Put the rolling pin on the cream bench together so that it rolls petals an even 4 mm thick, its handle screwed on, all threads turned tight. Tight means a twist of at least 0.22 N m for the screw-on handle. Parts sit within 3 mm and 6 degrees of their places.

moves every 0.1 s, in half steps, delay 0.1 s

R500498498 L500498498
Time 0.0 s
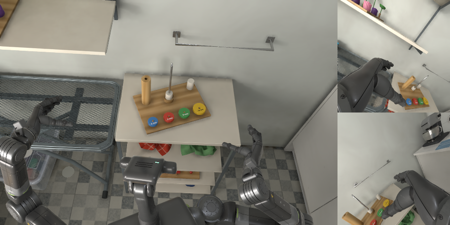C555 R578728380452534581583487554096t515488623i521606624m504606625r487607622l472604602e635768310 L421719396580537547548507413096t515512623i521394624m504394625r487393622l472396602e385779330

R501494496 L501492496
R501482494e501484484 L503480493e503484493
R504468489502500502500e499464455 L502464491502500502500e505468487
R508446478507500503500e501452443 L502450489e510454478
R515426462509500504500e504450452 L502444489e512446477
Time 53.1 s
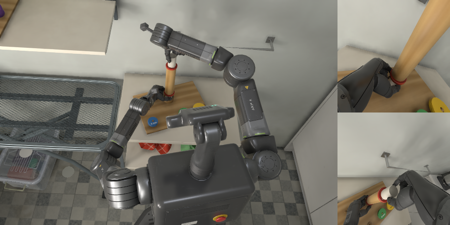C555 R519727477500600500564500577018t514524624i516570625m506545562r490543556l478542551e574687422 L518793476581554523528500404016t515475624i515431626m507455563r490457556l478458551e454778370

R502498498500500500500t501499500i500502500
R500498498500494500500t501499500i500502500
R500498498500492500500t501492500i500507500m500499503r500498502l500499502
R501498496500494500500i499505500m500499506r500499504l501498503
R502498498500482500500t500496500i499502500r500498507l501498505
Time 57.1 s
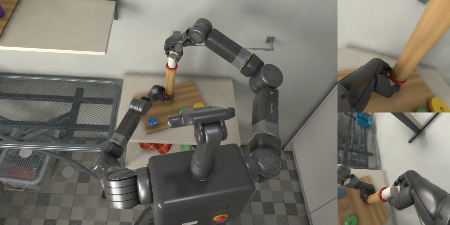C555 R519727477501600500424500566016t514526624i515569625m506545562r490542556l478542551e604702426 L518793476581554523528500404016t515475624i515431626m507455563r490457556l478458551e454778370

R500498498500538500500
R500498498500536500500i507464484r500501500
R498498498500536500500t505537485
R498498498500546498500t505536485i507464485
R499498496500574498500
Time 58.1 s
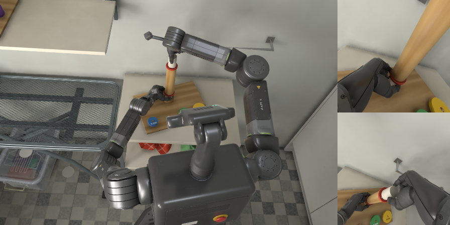C555 R519727476501600499529500596016t514526624i516569625m506545562r490543556l478542551e587690425 L518793476581554523528500404016t515475624i515431626m507455563r490457556l478458551e454778370

R502498498500534500500t506536485i505464484
R503498497500528500500t507538484i505462483
R501498496500528498500
R500498498500528498500t504526491i504474491
R500498498500530500500t500506499i502494499e463494491
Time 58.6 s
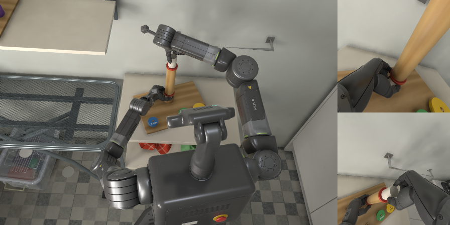C555 R519727476501600499558500582016t515525624i514569625m506545562r490543556l478542551e576690423 L518793476581554523528500404016t515475624i515431626m507455563r490457556l478458551e454778370

R500498498500524500500t499500500i501501500
R500498498502508500500t499499500i501502500
R502498499502484500500t500499500i500502500
R502498498500452500500t500498500i500502500
R502498498500424500500t500492499i500506500m500499503r500499502l500499501
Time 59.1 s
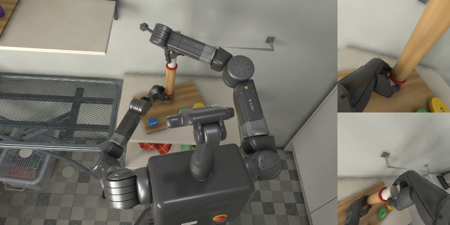C555 R519727477501600500559500581021t514523624i516572625m506545562r490543556l478542551e574689422 L518793476581554523528500404016t515475624i515431626m507455563r490457556l478458551e454778370

R502498498500400500500t501493500i500506500m500499507r500497503l501498505
R503496497500388502500t501496500i500503500m500498507r500498506l500499504e606520510
R503498497500382502500t501500500i500499500m500500506r500499504l501498504
R501498496500380502500m500500505r500500503l500499504
R500498498500384500500m500501504r500500502l501499504e556540505
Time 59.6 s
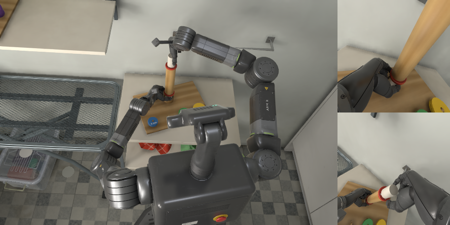C555 R519727476501600500476501597028t514516624i516577626m506543571r490540562l479539556e596692425 L518793476581555523528500404016t515475624i515431626m507455563r490457556l478458551e454778370

R500496500500388500500r500500502l500500503
R500496500500390502500r500500502
R500498498500392502500r500500502
R500498498500392502500r500500502
R499498498500390502500
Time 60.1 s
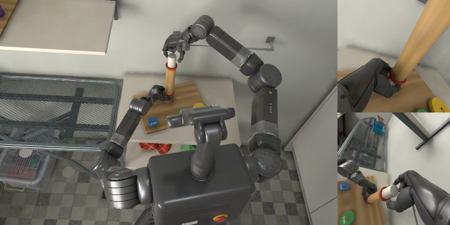C555 R520727477501600500407501537028t515517624i516576626m506544574r490540565l478539559e603702427 L518793476580555523528500404016t515475624i515431626m507455563r490457556l478458551e454778370

R499500498500400502500
R499500496502418500500
R499498498502432500500t500501500i499498500
R500496498500450500500t500507500i499493500
R500498498500466498500t501512500i500489500
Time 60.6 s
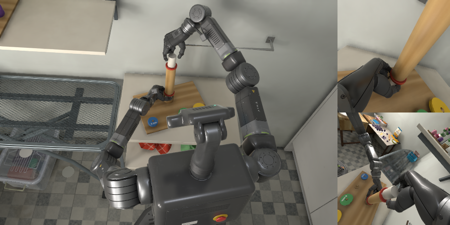C555 R519727477500600500406500466027t515517624i515575626m506544574r490540566l478539559e582703427 L518793476581555523528500404016t515475624i515431626m507455563r490457556l478458551e454778370

R503498495502476498500t500511500i500494500e403462467
Rt500499500e428472473
Rt501512497i503482495m500500499r500500499l500500499e466488486
R505500495t502528490i505467487m500500497r500500497l501500497e489498495
R505500495500500500500t504540483i507460481
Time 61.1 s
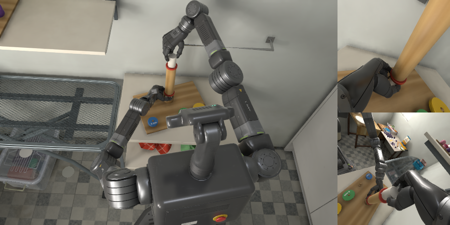C555 R519727477500600500412500453018t516523624i517568626m506544573r490540565l478539559e565696422 L518793476581554523528500404016t516475624i515431626m507455563r490457556l478458551e454778370

Ri500462481m500500497r500500497l501501497
Rt511538484m500500497r500500497
Rt515538484m500500497r500500497l500500498
Rt514539483i505463482m500500497r500500497l500500498
R501498496t511538484i505464483m500500497r500500497l500500498
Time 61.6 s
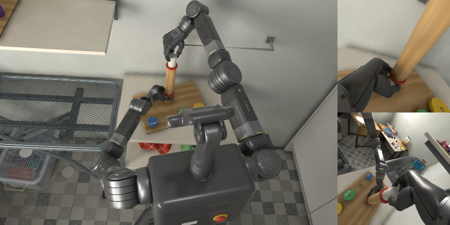C555 R519727477500600500412500452016t513524624i516567625m507544568r490540560l479540555e563696421 L518793476581554523528500404016t516475624i515431626m507455563r490457556l478458551e454778370

Rt507537485i505466484m500500497l500501498e509506504
Rt504535486i506467485m500500497r500501498l500501498
Rt502534487i505468486
Rm500501498l500501499
Rt502533487r499501499l500501499
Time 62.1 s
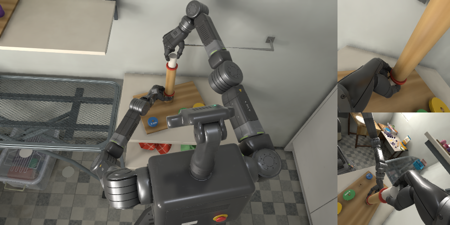C555 R519727477500600500412500452017t518524624i515567625m507545563r491541557l478541551e564696422 L518793476581554523528500404016t515475624i515431626m507455563r490457556l478458551e454778370

hold
Ri506469487r499501499
R503500495t501534486i506468486r500502499
R501500496500506500500t501535486i506467485e535518518
R501500496500514500500e569538528
R503500497500522500500t502538484i507464483
R505500497500526502500t502539483i506463482
R503500497500528502500
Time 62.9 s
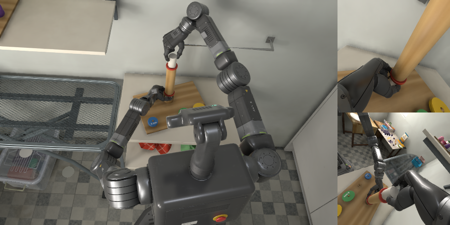C555 R519727477501600500409501459017t517524624i516567625m507545563r490543556l478542551e575701426 L518793476581554523528500404016t515475624i515431626m507455563r490457556l478458551e454778370

R501500496500528500500t503538484
R501500496500526500500t504537484i507464483
R499500498500526500500
R500500498500540500500t503536486i506465485
R500500500502572500500
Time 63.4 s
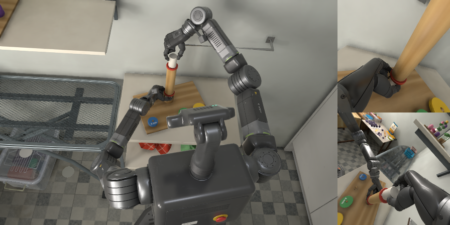C555 R519727476501600500402501481017t516524624i515567625m507545563r490543556l478542551e586707428 L518793476581554523528500404016t515475624i515431626m507455563r490457556l478458551e454778370

R502500499502600500500
R503500497502612500500
R501500496500614502500t507536485i504465483 Lt505461483
R499500498500614500500
R498500500500614500500e484462498
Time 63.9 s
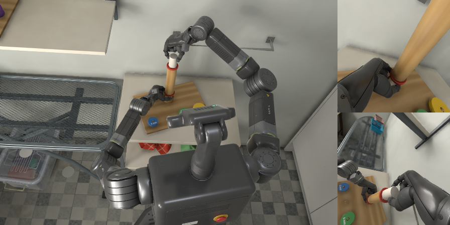C555 R520728476501600500417501556017t513524624i517568625m507545563r490543556l478542551e602709428 L518793476581555523528500404016t515475624i515431626m507455563r490457556l478458551e454778370

R498500500500618498500t507538484i505464483
R500498498502620500500t507539483i505463482e439452498
R499498498502620499500
R500498498500618498500e401462492
R498500498500608498500e399450483
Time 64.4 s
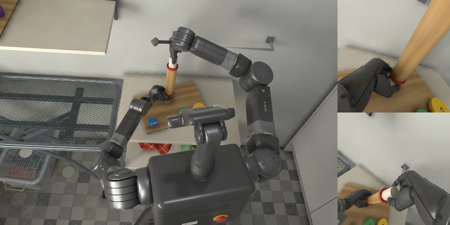C555 R519728476500600500502500600017t514524624i517567625m507545563r490543556l478542551e592699427 L518793476581554523528500404016t515475624i515431626m507455563r490457556l478458551e454778370

R500498498500592498500t506529490i503473489e411450475 Le500498500
R500498498502566498500t501509498i500492498e429460478
R500498498500540500500t500499500i499500500
R503498497500514500500t500498500i498501500
R503498497500488500500t501498500i499501500e512494501
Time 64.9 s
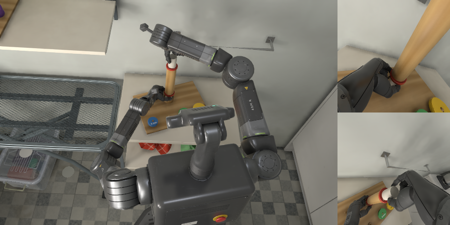C555 R519728476501600500564500577019t513523624i518569626m507545563r490543556l478542551e573690423 L518793476581554523528500404017t515475624i515431626m507455563r490457556l478458551e454778370

R502498498500454500500t501498500i499502500
R502498498500426500500t501494500i499506500m500499502r500499502l500499501
R502496498500402500500t501494500i499508499m500499506r500498504l500498504
R503498497500388502500t501497501i499504500r500497505l501497504
R503498497500382502500t501500501i499501500m500500506r500499506l501499505
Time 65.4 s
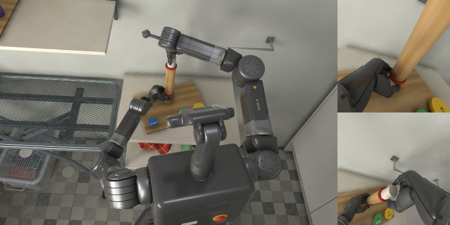C555 R519728476501600500526500596028t514517624i517575625m507544565r490542558l478541552e586690425 L518793476581554523528500404017t515475624i515431626m507455563r490457556l478458551e454778370

R500496498500380502500t500502500i499499500m500500506
R500496498500384500500r500500504l500500503e559540503
R500496500500388502500t500501500
R500496500500392502500r500500502l500500502
R500498500500392502500r500500501
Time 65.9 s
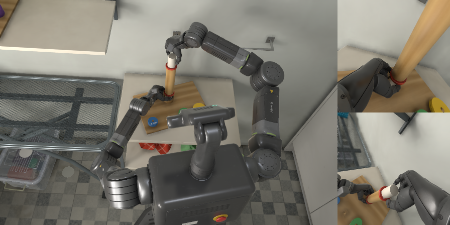C555 R519728476502600500434501575027t515518624i515576625m507544574r490540565l478539558e604699426 L518793476580555523528500404017t515475624i515431626m507455563r490457556l478458551e454778370

R499498498500390502500
R499500498500390500500
R499500496500398500500e411496502
R499498496502416500500
R500496498502432500500t500501500
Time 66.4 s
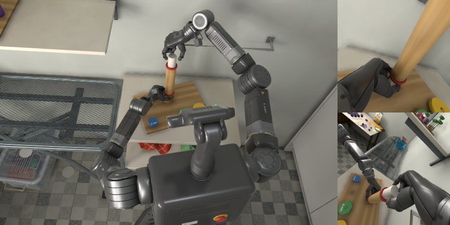C555 R519728477501600500400501494027t515518625i515576625m507544574r490540566l478539559e592705428 L518793476581555523528500404017t515475624i515431626m507455563r490457556l478458551e454778370

R500498498500448500500t500507500i499494500
R500498498500464500500t500512500i500489500
R500498498500476500500t500502500i500498500
R502498498502490498500t501513497i502488497m500500499r500500499l501500499e449480482
R501500494500506498500t502528490i504473490m500500497r500500497l501500497
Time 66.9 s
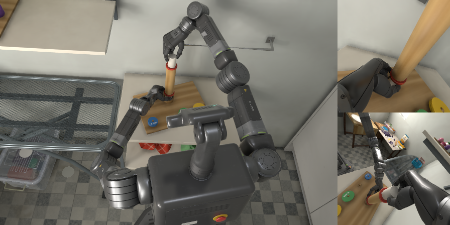C555 R519728477500600500411500454019t515523625i515571626m507544574r490540566l478539559e567697423 L518793476581554523528500404017t515475624i515431626m507455563r490457556l478458551e454778370

R507500497500526498500t504540482i506462482
R509498496500542500500t504538483i506462483m500500497r500500497l501500497e611530526
R505498495502550502500t505539483i506462483m500500497r500500497e600532519
R501498494500562502500m500500497r500500497l500500498
R499498498500584500500m500500497r500500497l500500498
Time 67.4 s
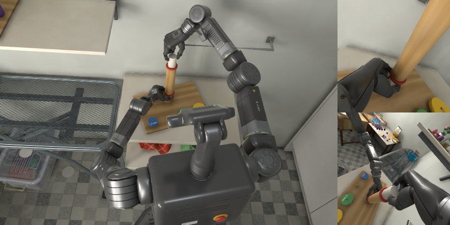C555 R519728476500600500402501480015t514526624i516570625m507544569r490540561l479539555e590705428 L518793476581555523528500404016t515475624i515431626m507455563r490457556l478458551e454778370

R500498498500600500500e587498495
R501498496502608500500m500500497r500501497l500501498
R501498496502610500500
R499498496500610500500t506539483m500500497l500501498
R497498497500610502500m500501498r499501499e489456493
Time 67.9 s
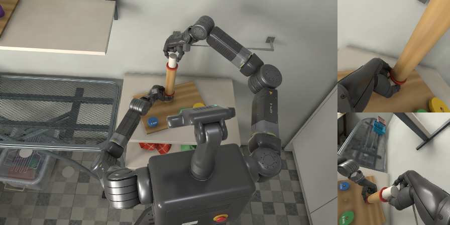C555 R520728476501600501415501553015t514526624i516570625m507544565r491541558l479540553e604702426 L518793476581555523528500404016t515475624i515431626m507455563r490457556l478458551e454778370

R497498497500612500500
R499498498500618500500
R499498498500620500500r500501499l500501499e415458495
R498498500502620500500e398456489
R498498498502610498500
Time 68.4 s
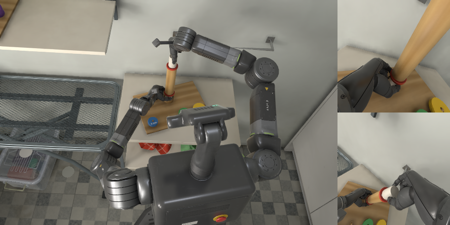C555 R519728476500600499496501600016t514526624i516570625m507545563r490542557l478541551e594692425 L518793476581555523528500404017t515475624i515431626m507455563r490457556l478458551e454778370

R499498496500600498500t506534486i505466486r500501500
R501498496500574500500t502515496i501485496
R501498496500548500500t499500500i501500500r500499500
R503498497500520500500t499499500i501501500r500499500
R502498498500496500500t500499500i501502500
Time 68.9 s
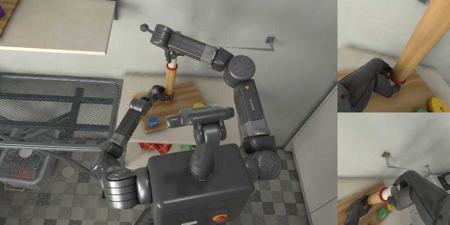C555 R519728476500600500564500577018t514525624i515571625m507545563r490543556l478542551e574689423 L518793476581554523528500404017t515475624i515431626m507455563r490457556l478458551e454778370

R502498498500464500500t500499500i500502500
R502498498500434500500t500496499i500504500m500500501l500500501e568494509
R502498498500408500500t501492499i500506500m500499505r500499502l500499503
R503496497500390500500t501494500i500504500m500500506r500499506
R501498496500382500500t501497500i500501500m500500506r500499505l501498505e601522507
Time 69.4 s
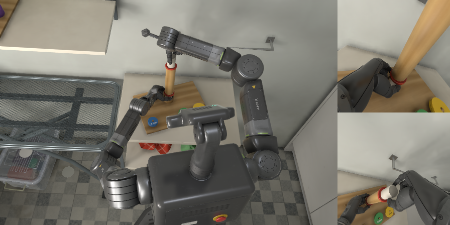C555 R519728477501600500523500597027t515518624i516577625m507544566r490541558l478541552e590689424 L518793476581554523528500404017t515475624i515431626m507455563r490457556l478458551e454778370

R500498498500382502500t500500501i499498501m500500506l501499503
R500498498500382502500i499498500r500500502
R500496498500386502500r500500502l500500502
R500496500500390502500t500501500m500500501r500500502
R500498500500392502500r500500502
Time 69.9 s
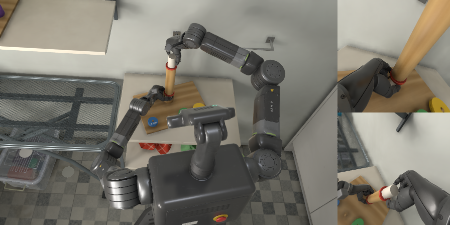C555 R519728476501600500431501573028t515517625i515576625m507544573r490541563l478540557e604699426 L518793476580555523528500404017t515475624i515431626m507455563r490457556l478458551e454778370

R500498498500390502500r500500502l500500502
R499498498500390500500r500500502e439520508
R499498498500396500500
R499498498500412500500
R499498496500426500500
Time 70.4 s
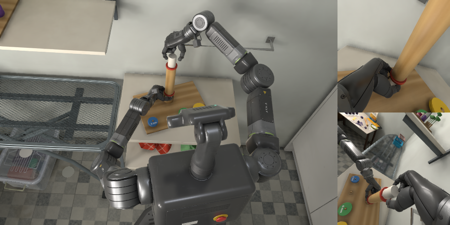C555 R519728477501600500400501492027t515518624i515576625m507544574r490541566l478540559e589704428 L518793476581555523528500404017t515475624i515431626m507455563r490457556l478458551e454778370

R501498496502440500500t500505500i500496500
R500498498502456500500t500511500i500490500
R501498496500470500500t500503500i500498500
Rt501513497i502487497m500500499r500500498l501500499
Rt502528491i504472491m500500497r500500497l501500498
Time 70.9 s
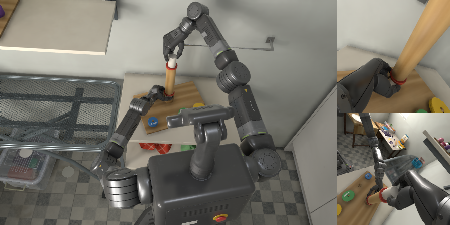C555 R519728477500600500412500453020t515523625i515572625m507544574r490541566l478540559e567697423 L518793476581554523528500404017t515475624i515431626m507455563r490457556l478458551e454778370

Rt503533487i505467487l501500497
Rt502524492i504476492m500500497r500500497
Rt501516496i502484496m500500497r500500497l501500498
Rm500500497r500500497l500500498
Rm500500497r500500497l500500498e489498495
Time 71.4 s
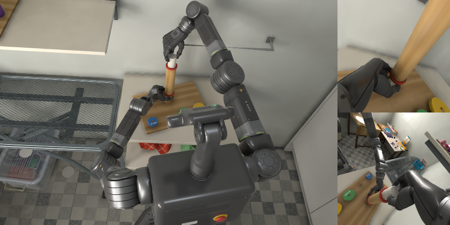C555 R519728477500600500412500453017t515525624i516570625m507544569r490540561l479540555e566697423 L518793476581554523528500404017t515475624i515431626m507455563r490457556l478458551e454778370

R502500499500506500500t502517495m500500497l500500498e521508509
R501500496500514500500m500500497r500501497l500501498
R505500495500520500500t502518495i502483495m500500497l500501498
R505498495502524500500t503522493i503479493
R503498497502524500500t503524492i503476492m500501498r499501499l500501499
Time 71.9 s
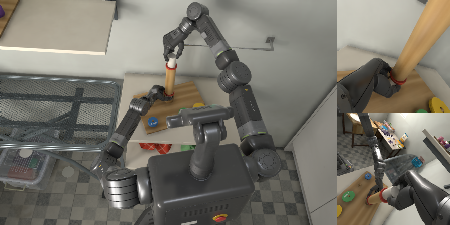C555 R519728477500600500409500459017t515525624i515570625m507544565r491541557l479540552e576700426 L518793476581554523528500404017t515475624i515431626m507455563r490457556l478458551e454778370

R499498498500524500500t503517496i502484496r499501499l500501499
R499498496500524500500
R501498496500524500500r500501499
R503498497500524500500t502517495
R502498499500548500500
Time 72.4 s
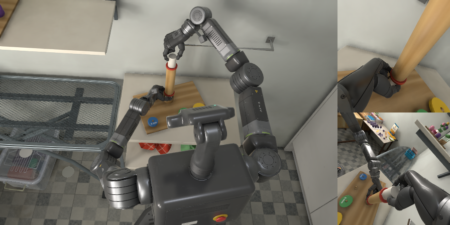C555 R519728476501600500402501479017t515525624i516569625m507545563r490542556l478542551e587703428 L518793476581554523528500404017t515475624i515431626m507455563r490457556l478458551e454778370

R500498498500582500500e581500496 Lt504461483
R500498498502604500500t503519495i502482495
R501498496502610500500t503523493i502478493
R499498496502596502500t504530490i504472490e533462489
R497498497500570502500t505533487i505469488
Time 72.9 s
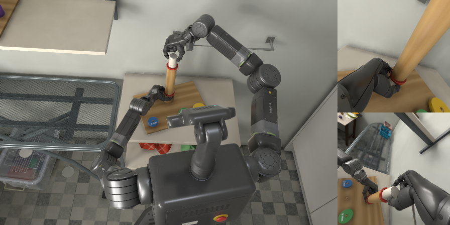C555 R520728476501600501414501551017t515525624i515569625m507545563r490543556l478542551e605700426 L518793476581555523528500404016t515475624i515431626m507455563r490457556l478458551e454778370

R499498498500548500500
R499498498500538500500t504524492i503477492m500500499r500501499l500501499
R500498498500536500500t502516496i503484496
R500498498500536500500t501516496
R500498498500536500500
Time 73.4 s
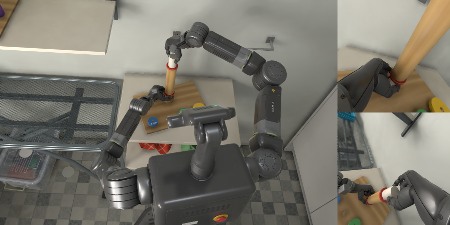C555 R519728476500600500439500579017t517525624i516569625m507545562r490543555l478543550e605696425 L518793476581554523528500404016t515475624i515431626m507455563r490457556l478458551e454777370

R498498498500558500500
R498498498498588500500e444460495
R497498497500610500500t502518495m500500501r500500501l500499501
R499498498500618498500t502522493i502479493e397464491
R500498498500612498500t503527491i503475491
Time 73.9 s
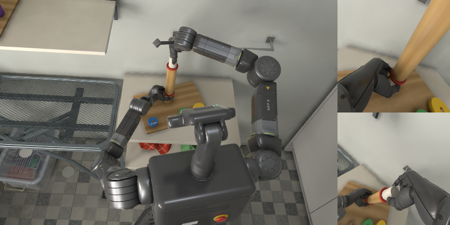C555 R519728476500600499493501600017t516525624i516569625m507545562r490543555l478542550e595689424 L518793476581554523528500404016t515475624i515431626m507455563r490457556l478458551e454778370

R500498498502600499500e394486486
R501498496502576500500t501512497i502488497
R501496496500552500500t500499500i501500500
Rt500499500i501501500
R500498498500498500500t500499500i500502500
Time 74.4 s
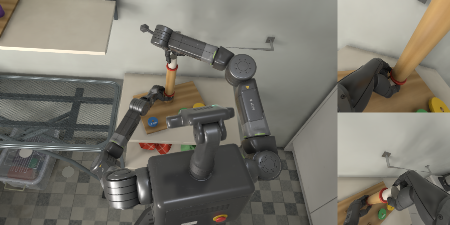C555 R519728476500600500563500578018t515524624i515570625m507545563r490543556l478542551e574686422 L518793476581554523528500404017t515475624i515431626m507455563r490457556l478458551e454778370

R500498498500466500500t501498500i500502500
R502498498500438500500t501496500i500504500
R504498499500410500500t500496500i500503500e592498511
R503498497500392500500t500498500i500501500
R501496496500384502500t499498500i500501500m500499505r500498504l500500501
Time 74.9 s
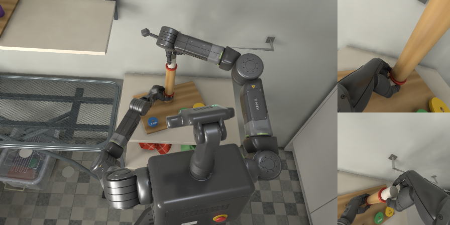C555 R519728477501600499533500594025t516519624i515574625m507545563r490543556l478542551e584686423 L518793476581554523528500404016t515475624i515431626m507455563r490457556l478458551e454778370

R500498498500380502500m500499506r500499504l501498505e590536509
R500498498500382502500m500500506r500499504l501499503
R500498498500386502500m499500506l501498505
R500498498500390502500m499499505r500500502l501499504
R500498500500394502500m500499504r500500502l500499504
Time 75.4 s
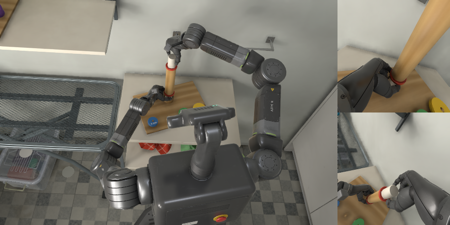C555 R519728476502600500440501580027t515518624i515575625m506544570r490542561l478540555e604694425 L518793476581555523528500404016t515475624i515431626m507455563r490457556l478458551e454778370

R500498500500396502500r500500502l500500502e470538514
R499498498500394502500r500500502
R499498498500394500500r500500502
R499498496502406500500
R499498496502422500500r500499501
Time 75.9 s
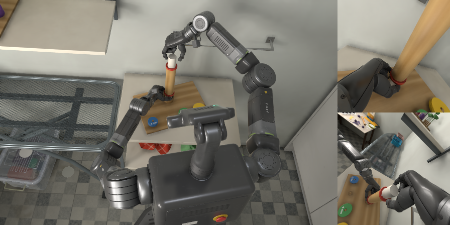C555 R519728477501600500400501494027t515518624i515575625m506543574r490542564l478539559e590703428 L518793476581555523528500404017t515475624i515431626m507455563r490457556l478458551e454779370

R500498498500438500500t500504500i500497500r500499502
R498498498500454500500t500510500i500491500r500499501
R501498496500470500500t500505500i500494500
R503498497502490498500t500510498i501490498m500500499r500500499l501500499
R503500497502510498500t502524493i504476493m500500497r500500497l501500498
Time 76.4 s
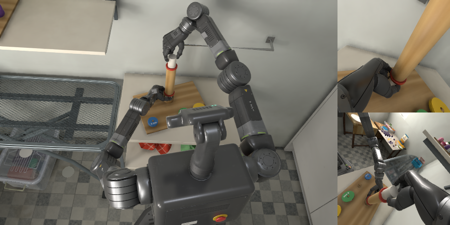C555 R519728477500600500411500455019t515523624i515571625m507543574r490540566l478539559e571699425 L518793476581554523528500404016t515475624i515431626m507455563r490457556l478458551e454779370

R505500497500532498500t504537485i506464485l501500497
R507498497500548500500t503537485i505464484m500500497r500500497
R503498497500556502500t505539483i506462482m500500497r500500497l500500498
R500498498502574500500m500500497r500500497l500500498e596508504
R500498498500594500500t506539483m500500497r500500497l500501498
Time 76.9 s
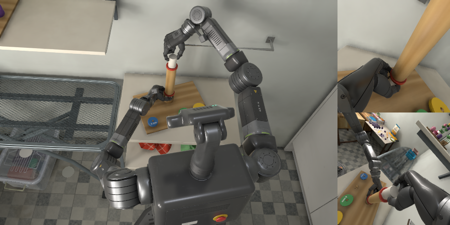C555 R519728476501600500402501479016t514525624i516569625m507543570r490540562l479539556e587704428 L518793476581554523528500404016t515475624i515431626m507455563r490457556l478458551e454779370

R501498496500586502500m500500497r500500497l501501498
R501498496501562502500
R499498498502542500500m500500497r499501498l500501498
R498498500500536500500
R499498498500536500500
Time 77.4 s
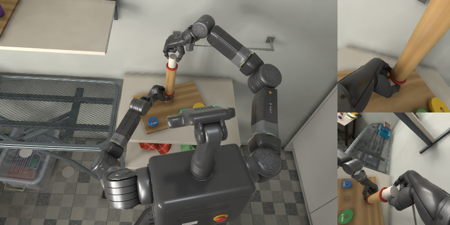C555 R519728476501600501408500538015t515526624i515569625m507543566r490541558l479540553e603702427 L518793476581555523528500404016t515475624i515431626m507455563r490457556l478458551e454778370

R500498498500536500500m500501498r500501499l500501499e510480494
R500498498500538500500
R500498498500560500500
R499498496500586500500m500501500r500501499
R499498496500606500500
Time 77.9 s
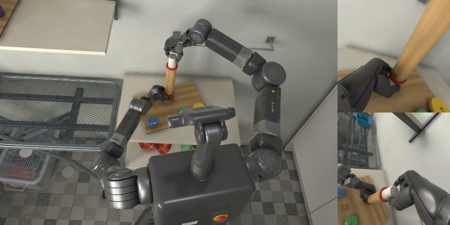C555 R519728477501600500427501568016t515526624i515569625m507544563r490542557l478542551e605697425 L518793476581554523528500404016t515475624i515431626m507455563r490457556l478458551e454778370

R499498498502616500500e440454494
R498498500502620500500
R498498500502620499500
R499498498500612498500e392480489
R500498498500600500500t505535486i507465485
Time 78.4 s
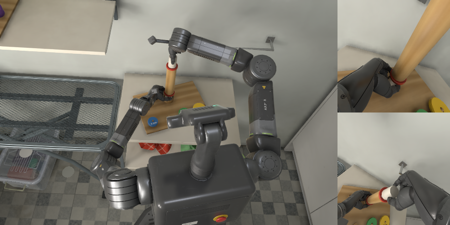C555 R519728477500600500513500599016t515526624i515569625m507545563r490542556l478542551e590688424 L518793476581554523528500404016t515475624i515431626m507455563r490457556l478458551e454778370

R501498496500578500500t502517496i503483496
R501498496500552500500t500499500i500501500
hold
R502498498500498498500t500499500i499501500
R502498498500466498500t501499500i500501500
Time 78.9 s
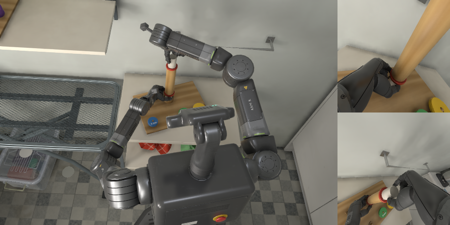C555 R519728476500600499565500576020t514523624i515571625m507545563r490542556l478542551e574688422 L518793476581554523528500404016t515475624i515431626m507455563r490457556l478458551e454778370

R502498498500436500500t501497500i500503500e564490509
R502498498500410502500t500492500i500507500m500499505r500500503l501498502
R503498497500394502500t500494500i500505500m500499506r500499504l500499503
R501498496500384502500t500497500i500502500m500500506r500498507l500498506
R500498498500380500500t500501500i500499500m500500506r500500504e591536507
